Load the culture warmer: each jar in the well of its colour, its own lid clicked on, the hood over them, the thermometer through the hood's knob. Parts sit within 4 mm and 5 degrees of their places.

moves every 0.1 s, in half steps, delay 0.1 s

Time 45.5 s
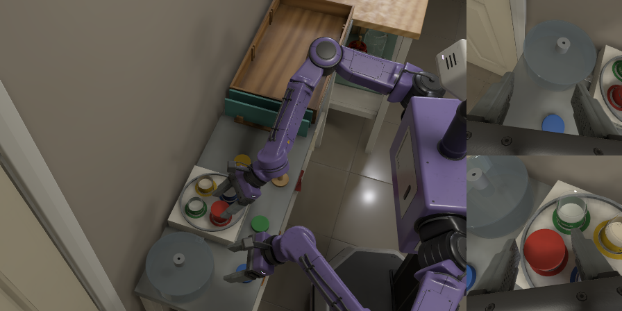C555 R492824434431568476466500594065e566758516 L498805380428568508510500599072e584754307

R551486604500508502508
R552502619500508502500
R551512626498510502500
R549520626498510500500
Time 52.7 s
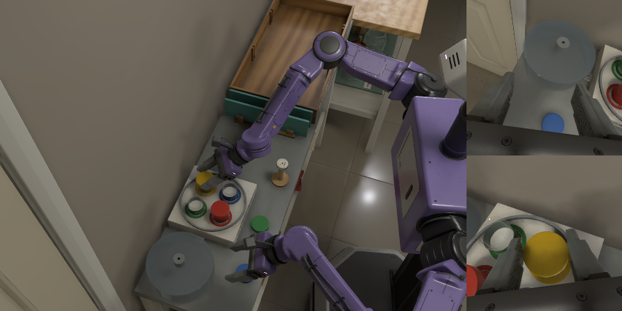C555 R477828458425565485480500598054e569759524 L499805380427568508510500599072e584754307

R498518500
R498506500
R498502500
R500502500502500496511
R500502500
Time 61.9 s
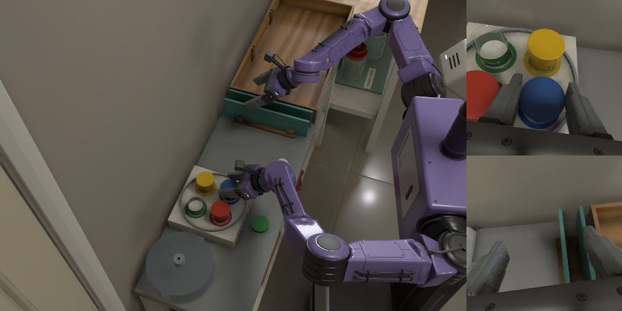C555 R516805523429568520527500596094e621758561 L495828453431566530541500591054e549757362

L500506500
L500502500
L500502500500500496511
hold
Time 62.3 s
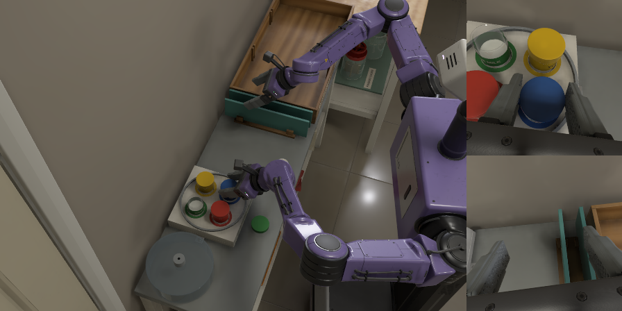C555 R515805524430568520527500596094e621758561 L495828453433568530541500591054e549756362

hold
hold
hold
hold
L506488495
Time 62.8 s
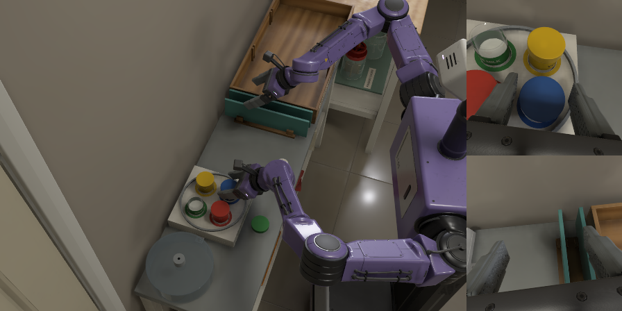C555 R515805524430568520527500596094e621758561 L495828453433568530541500591065e549756362

L517478490
L536472476500502500500
L554478460500506500500
L571496443500508502500
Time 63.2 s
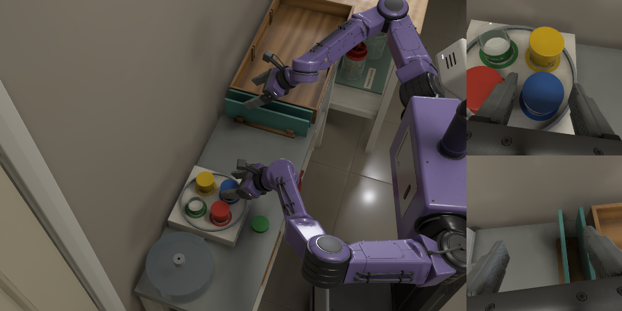C555 R515805524430568520527500596094e621758561 L499825451433568530541500591065e550754360

L580518432500512502508
L585534427500512502500
L585546425500514502500
L583548427502512502500
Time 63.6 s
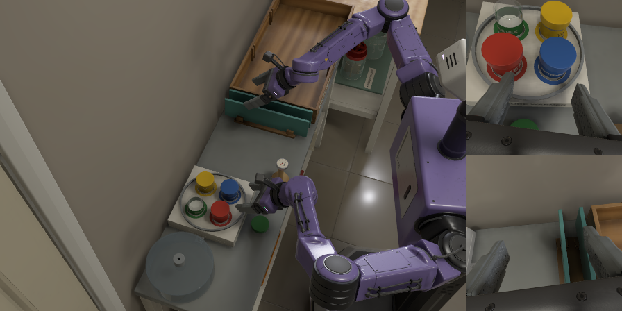C555 R515805524430568520527500596094e621758561 L509827441434567534546500589073e553753348

L576546432502512500500
L563538446
L546528459500506500500
L528518477
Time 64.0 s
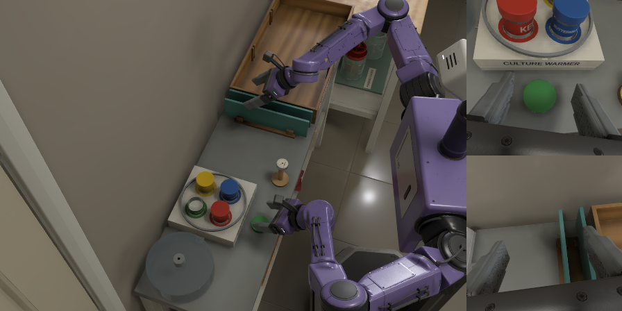C555 R515805524430568520527500596094e621758561 L523835429436566539552500585073e557756336

hold
hold
hold
hold
L492510505
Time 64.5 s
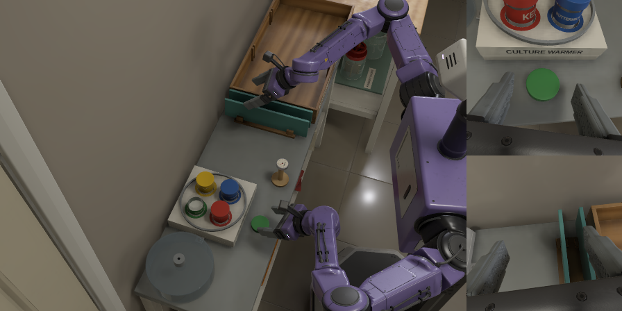C555 R515805524430568520527500596094e621758561 L526836427437566540553500585073e558758333

L485522510
L474540519
L466550523
L468550523
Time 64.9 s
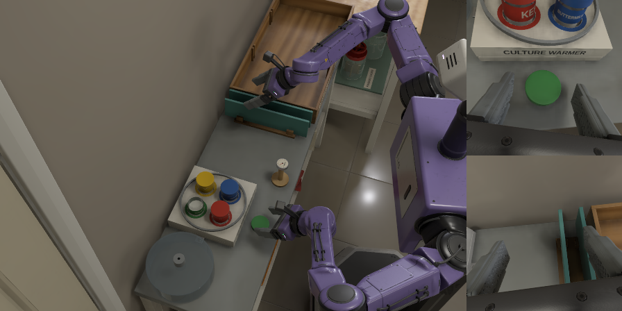C555 R515805524430568520527500596094e621758561 L524839429437566540553500585073e557759335

L474542519
L483526510
L492514505
hold
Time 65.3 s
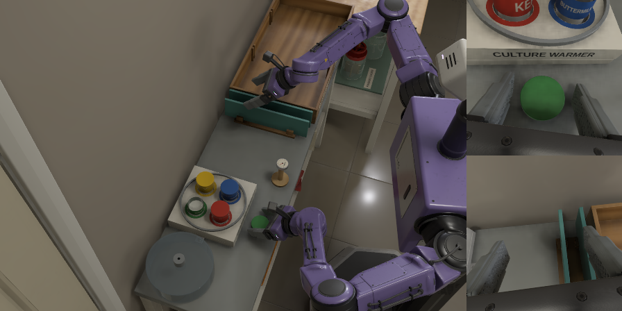C555 R515805524430568520527500596094e621758561 L519846432437566540553500585073e554764340

hold
L500500500
hold
L500500500500500500460
L500500500500500500460
L500500500500500500460
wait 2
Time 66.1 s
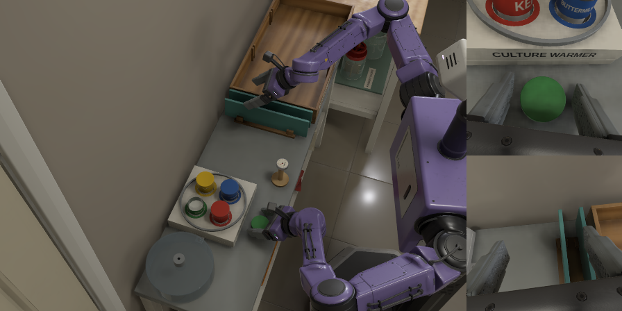C555 R515805524430568520527500596094e621758561 L518847432437566540553500585073e554765340

L500498500500500500460
L500498500500500500490
L500500500500500500490
L500492500500500500490
L500476498
L496448500500500498500
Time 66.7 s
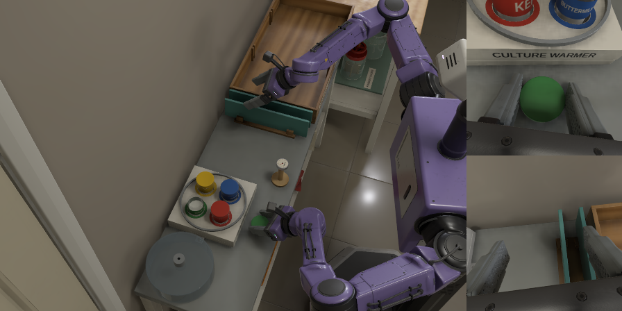C555 R515805524430568520527500596094e621758561 L518847432437566540553500585054e554765340

L490418501500498498500
L476398504498498496500
L461392508497496494500
L439402512495496494500
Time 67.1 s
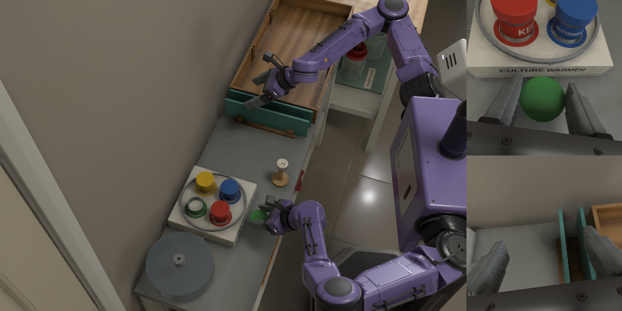C555 R515805524430568520527500596094e621758561 L517836432437567539553500585054e555757338

L419418516495496494500
L401440520495496494500
L386460521497496494500
L376478524497496492500
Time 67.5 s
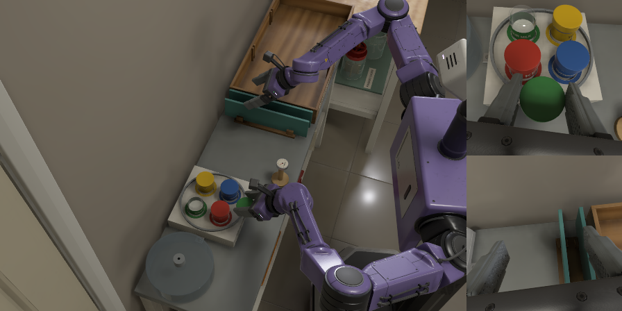C555 R515805524430568520527500596094e621758561 L505822434438570536551500586054e557748341

L370490525497496494500
L370500525497496494500
L376510522498496496500
L397520518498496496500
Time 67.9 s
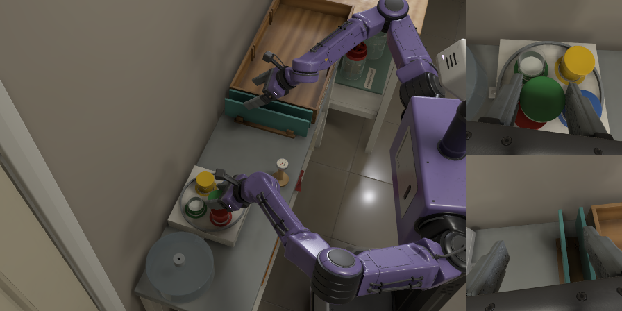C555 R515805524430568520527500596094e621758561 L487819438441573533549500587054e553749351

L427528513
L459528508
L480520502
L494512499
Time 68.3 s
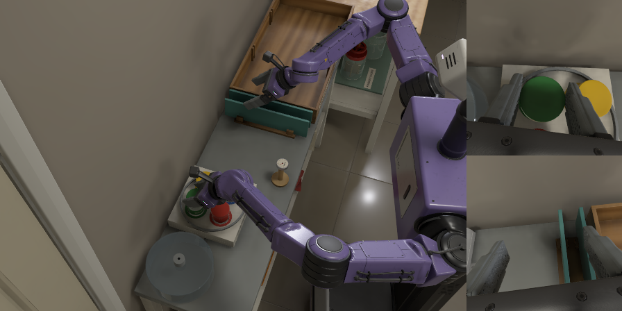C555 R515805524430568520527500596094e621758561 L471822441442575531548500588054e550755360

hold
hold
hold
L500508500
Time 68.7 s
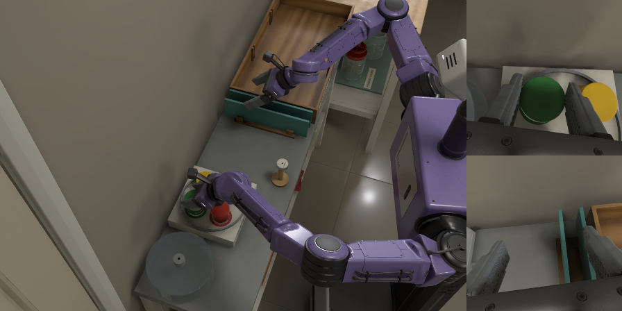C555 R515805524430568520527500596094e621758561 L469824441441575531547500588054e550756361

L500512502
L504512500
L508508497
L508506495505498512500
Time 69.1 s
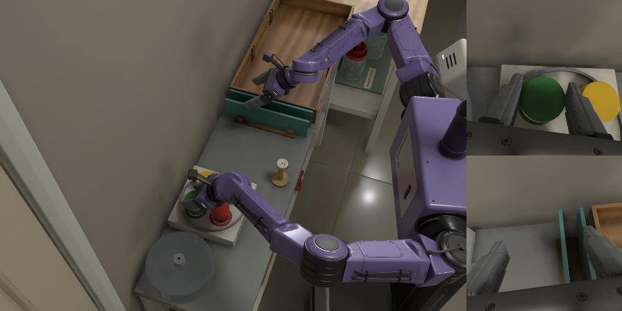C555 R515805524430568520527500596094e621758561 L470826441441575531547500588054e549757361

L506506495512500519500
L504506498512500519500
hold
hold
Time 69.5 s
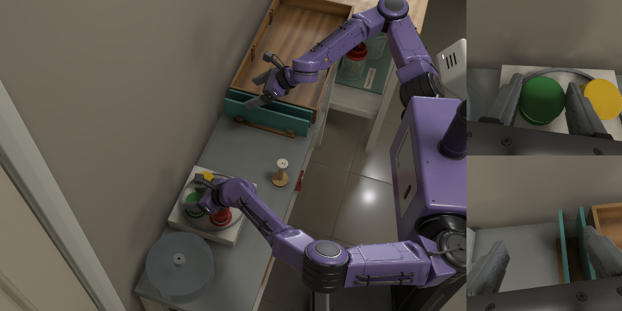C555 R515805524430568520527500596094e621758561 L470827441435568535547500588054e550757358

hold
hold
hold
L500506500
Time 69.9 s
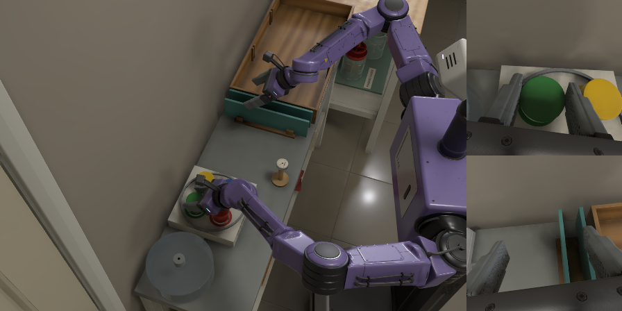C555 R515805524430568520527500596094e621758561 L470827441434567535547500588054e550758357

L498514500500500502500
L498520502
L500522500
L500528500
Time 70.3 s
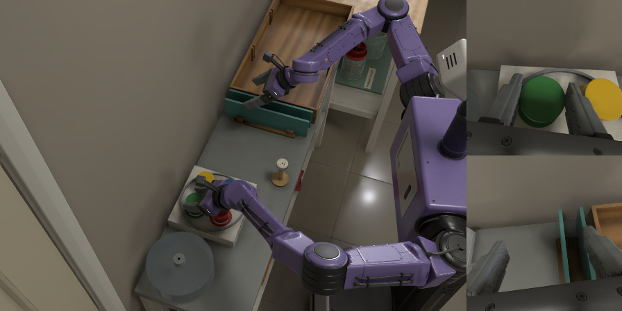C555 R515805524430568520527500596094e621758561 L470828441434566535547500588054e550759358

L500534500
L500536500
hold
hold
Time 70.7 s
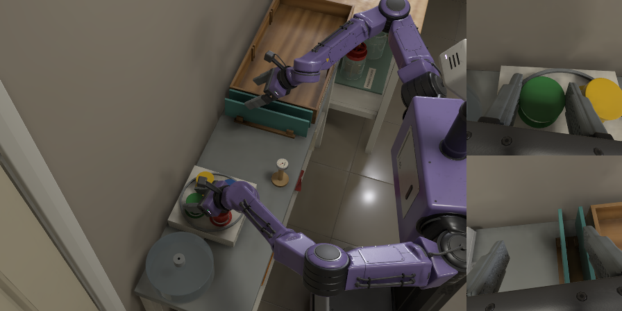C555 R516805523429568520527500596094e621758561 L470828441432564536547500588054e549760358

hold
L500520500
L500506500
L500504500
L500502500500500496511
